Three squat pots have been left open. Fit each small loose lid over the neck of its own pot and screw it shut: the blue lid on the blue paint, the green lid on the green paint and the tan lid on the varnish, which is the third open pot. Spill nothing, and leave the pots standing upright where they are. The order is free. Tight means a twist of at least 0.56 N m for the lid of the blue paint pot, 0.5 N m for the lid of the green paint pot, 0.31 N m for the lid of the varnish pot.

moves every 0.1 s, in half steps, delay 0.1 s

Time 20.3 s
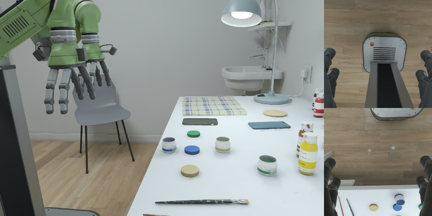C515 R439529401500600500517500599126t518426647i518574647m482574647r482426647e367494404 L438529461500600500483500401126t518574647i518426647m482426647r482574647e381493505

hold
R498500501
L504500505502498499500
L511502511504498495500
L521504517508496491500
L528506524510494487500
L536506530512492486500e500504500
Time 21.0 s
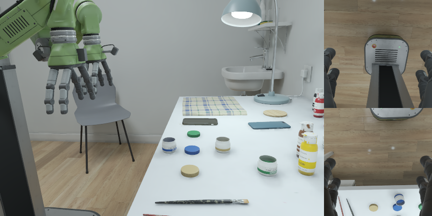C515 R439529402500600500517500599126t518426647i518574647m482574647r482426647e367494404 L440529463503600503485503401126t518574647i518426647m482426647r482574647e381494505

L545506536514490482500e502502499
L556504543517488477500e502502499
L562502548519488473500e502506499
L569498553520488470500e503506498
L575494556522488466500e503508498
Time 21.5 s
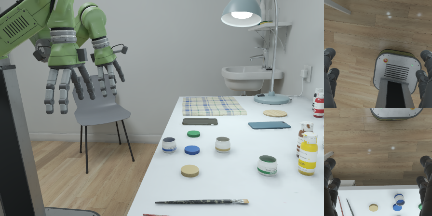C515 R439529402500600500517500599126t518426647i518574647m482574647r482426647e367494404 L454530473519597517496518402126t518574647i518426647m482426647r482574647e382495504

L582486558522488460500e505508496
L585478558523488457500e505510496
L588470559522488453500e505512496
L590462555521492451500e505514496
L592456548518496448500e505514496
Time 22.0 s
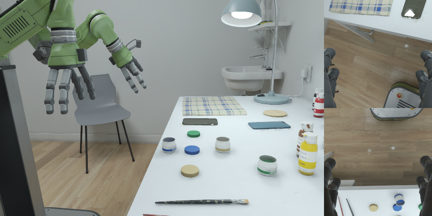C515 R439529402500600500517500599126t518426647i518574647m482574647r482426647e367494404 L476526489547580538516535408126t518574647i518426647m482426647r482574647e384497503

Re500498500 L593448542519498445500e505514496
L591442534517502444500e505514496
L588436523515508443500e505514496
L583436510513514445500e506514498
L579434498511520446500e506514498
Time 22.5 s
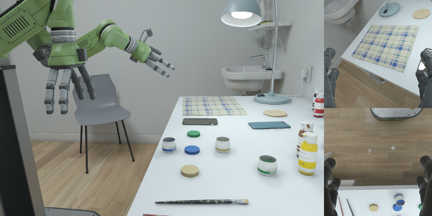C515 R439529402500600500517500599126t518426647i518574647m482574647r482426647e367494404 L501512499576544548534536413126t518574647i518426647m482426647r482574647e386500501

L572438485508526448500e508514497
Re500498500 L564442471506530452500e508514497
L557452459504536456500e509514498
L550460447504542462500e510510497
L541472438503546468500e509512498
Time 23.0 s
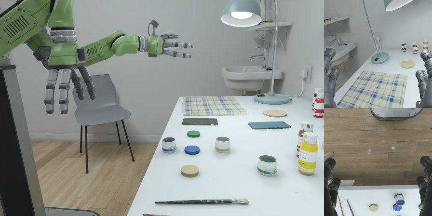C515 R439529402500600500517500599126t518426647i518574647m482574647r482426647e367494404 L521495494595504530528528408126t518574647i518426647m482426647r482574647e389503500

L531484431502550473500e512514499
L521498429501552482500e512514499
L513510425501552489500e513512500
L505512428498552494500
L502510433496554498500
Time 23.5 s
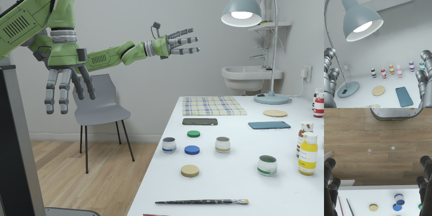C515 R439529402500600500517500599126t518426647i518574647m482574647r482426647e367494404 L529492475598484488493527404126t518574647i518426647m482426647r482574647e392506500

L498504441494552502500e526502501
L494508449496550508500e528500501
L489516456499546511500e528500501
L485522464501544514500e528496504
Re500498500 L480528470502540519500e526498505
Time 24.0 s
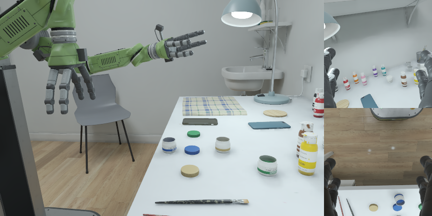C515 R439529402500600500517500599126t518426647i518574647m482574647r482426647e367494404 L528495459584486448451522415126t518574647i518426647m482426647r482574647e399507500

L479532479503536520500e524496505
L478534484506532521500e524496505
L478532491506528521500e524498505
L478532497506526521500e522498506
Re500498500 L477532500507522520500e519498505
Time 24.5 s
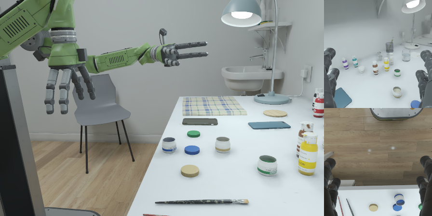C515 R439529402500600500517500599126t518426647i518574647m482574647r482426647e367494404 L523504453565501424425513435126t518574647i518426647m482426647r482574647e405507501

L480530503509518518500e516496505
L481526505508516517500e515496506
L482524506507512515500e514500505
L485520507507510512500
L489514506504508509500
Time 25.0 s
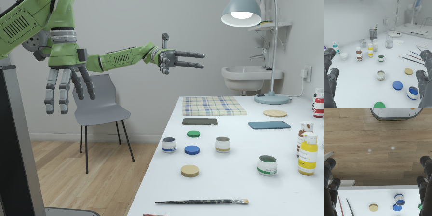C515 R439529402500600500517500599126t518426647i518574647m482574647r482426647e367494404 L517512453551516416414503448126t518574647i518426647m482426647r482574647e408506502

L492508503503506508500
L494504502
hold
hold
hold
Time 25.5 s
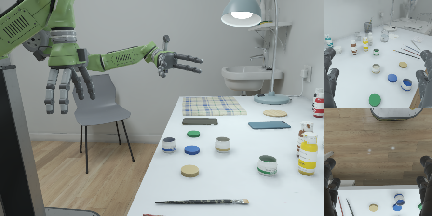C515 R439529402500600500517500599126t518426647i518574647m482574647r482426647e367494404 L516515454547521414412500452126t518574647i518426647m482426647r482574647e409506503

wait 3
L497498500
hold
hold
R503498500500496500500 Lt500499500i500501500m500501500r500499500
R524498502500474500500t500506500i500494500m500494500r500506500 Lt500494500i500506500m500506500r500494500
R551498504500446500500t500512500i500489500m500489500r500511500 Lt500488500i500512500m500512500r500488500
R577498509500418500500t500511500i500489500m500489500r500511500 Lt500489500i500512500m500512500r500488500
R595496513499400498500t500509499i500489499m500489499r500511499 Lt500491500i500511500m500511500r500489500
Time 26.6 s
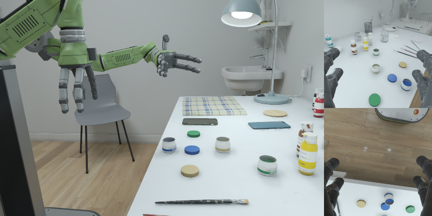C515 R446529402499600500491500600115t518435647i518565647m482565647r482435647e373494404 L515515454547521414412500452114t518565647i518435647m482435647r482565647e409506503

R605494513500392497500t500506500i500489500m500489500r500511500 Lt500494500i500511500m500511500r500489500
R605494513500390497500t500505500i500489500m500489500r500511500e598482503 Lt500495500i500511500m500511500r500489500
R604494511500388497500t500506500i500488500m500488500r500512500e596478504 Lt500495500i500511500m500511500r500489500
R603494512500388497500t500507500i500489500m500489500r500511500e596474504 Lt500493500i500511500m500511500r500489500
R605494513502390496500t500508500i500489500m500489500r500511500e594464504 Lt500492500i500511500m500511500r500489500e503498500
